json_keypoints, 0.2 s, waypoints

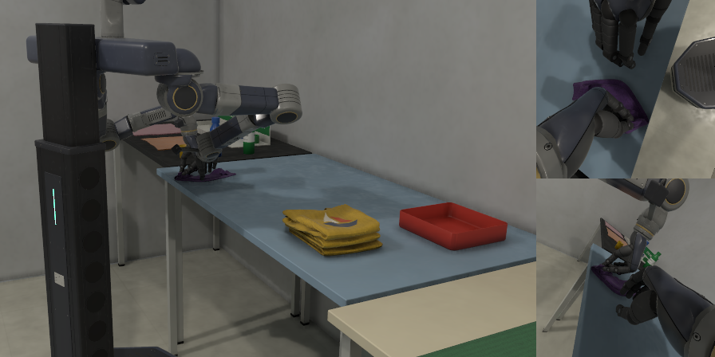R 419 52 48, 28 32 -91, 61 67 42, 20, tips 15 29 124, 21 64 125, 4 65 125, -13 65 122, -28 67 109. L 452 177 28, -25 42 -87, -44 75 49, 0, tips 15 -40 125, 21 -51 126, 2 -47 126, -13 -47 122, -28 -49 110. Base. Camera -1016 -1417 564, 75 61 -25, 64 -77 2
{"right": {"points": [384.8, 14.5, 156.6, 406.4, 38.9, 39.3, 430.9, 66.0, 56.4], "thumb": [15.2, 29.3, 124.4], "index": [21.0, 64.5, 125.2], "middle": [4.1, 64.8, 125.5], "ring": [-12.8, 64.9, 121.9], "little": [-27.6, 66.8, 109.3]}, "left": {"points": [482.0, 125.7, 131.8, 447.2, 184.2, 32.5, 455.9, 169.2, 22.6], "thumb": [15.0, -39.6, 125.3], "index": [21.4, -51.0, 125.8], "middle": [2.1, -47.1, 125.8], "ring": [-12.6, -47.1, 121.7], "little": [-27.9, -48.9, 109.6]}, "base": [0.0, 0.0, 0.000]}

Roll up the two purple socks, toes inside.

{"right": {"points": [385.2, 14.4, 156.7, 406.6, 38.6, 39.3, 431.5, 66.1, 56.7], "thumb": [14.9, 28.2, 124.4], "index": [21.2, 64.7, 125.7], "middle": [4.1, 64.9, 125.5], "ring": [-12.7, 65.0, 121.1], "little": [-27.8, 66.4, 109.5]}, "left": {"points": [470.3, 144.1, 139.3, 445.4, 186.2, 29.3, 454.9, 169.8, 22.7], "thumb": [18.6, -70.9, 110.7], "index": [19.1, -32.8, 117.3], "middle": [4.7, -39.1, 121.4], "ring": [-12.6, -47.4, 121.7], "little": [-27.8, -49.3, 109.5]}, "base": [-0.4, -0.1, 0.000]}
